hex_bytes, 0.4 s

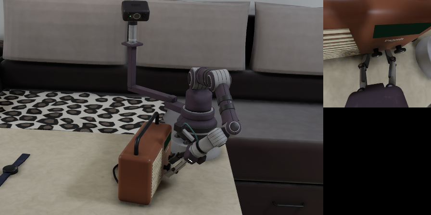R 55 619 1185, -60 69 41, 23 -34 91, 41. Camera 667, 1 35 94, 100 -4 0

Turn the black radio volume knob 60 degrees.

800800800800800800CF7
